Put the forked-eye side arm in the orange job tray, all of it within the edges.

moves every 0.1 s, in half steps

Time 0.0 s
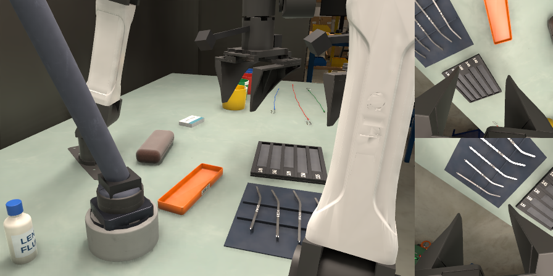C521 R554543367499600498444501583075 L516543407497600500445498583075

L500500500500500500493
R511500494500504500500 L506508485500492500500
R526500486500512500500 L517518461500482500477
R543500476500520500500 L526534438500472500500
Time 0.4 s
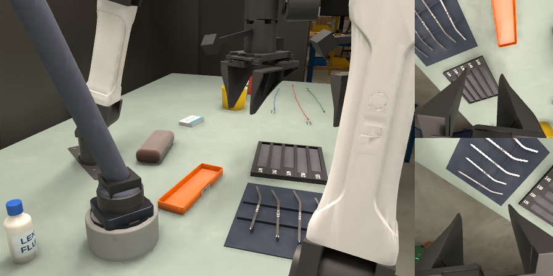C521 R557543366499600498448501586075 L518545402498600500438498579052

R556502466500526500500 L532546423500466502484
R559502462500528500500 L535554418498462502500
R559500458500530500500 L535560418498462500489
R551498461500526500500 L534564423500462500500
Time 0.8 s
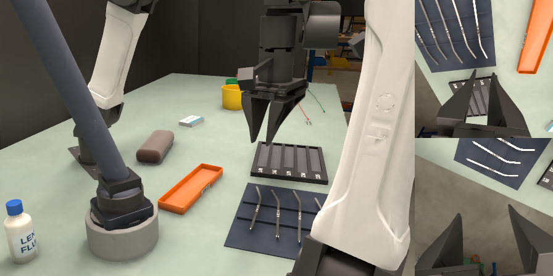C521 R569543358498600498466501594075 L525555387498600499420499560025

R538498470500520500500 L529564429500462502500
R522496483500512500500 L526562438500462502500
R511498492 L521560449500462502500
L515554460498464502500
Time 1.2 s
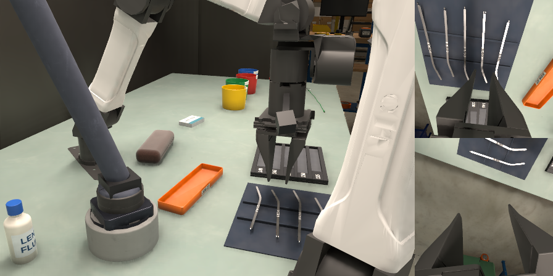C521 R573543355498600499473501596075 L530567375497600498407498537025

L508548473498470502500
L505536481500478502500
hold
hold
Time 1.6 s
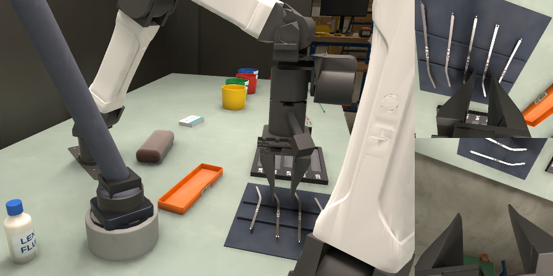C521 R573543355498600499473501596075 L531572372497600498403498526025

hold
L496516499502500502500
L494526497506500503500
L494530499506502503500
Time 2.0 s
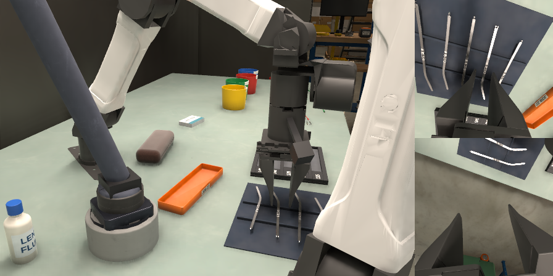C521 R573543355498600499473501596075 L530575372496600500403496526025

L496528499506502503500
L498524500
L498520500
L500514500
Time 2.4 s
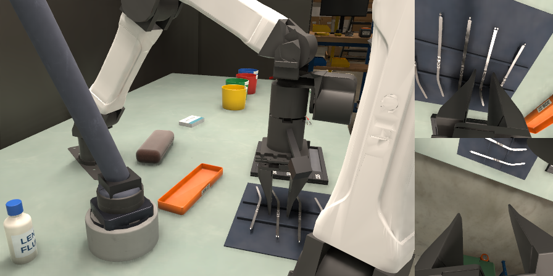C521 R573543355498600499473501596075 L530578372495600502404495526025

hold
L498506498
L498506500500500502475
L498506500
hold
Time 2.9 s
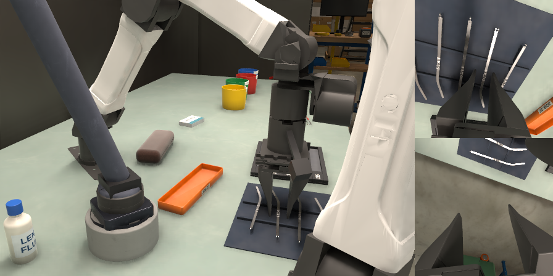C521 R573543355498600499473501596075 L530579372495600502404495526025

hold
hold
hold
hold
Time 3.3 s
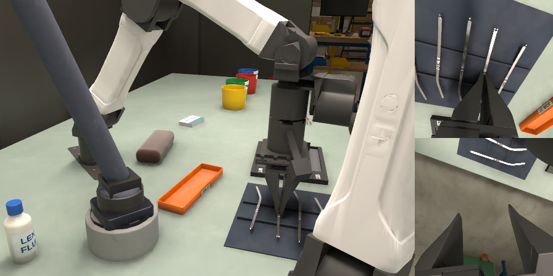C521 R573543355498600499473501596075 L530579372495600502404495526003

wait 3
L493482505500502500500
L481458511500504500500
L459444522500508500500
L438444535500512500500
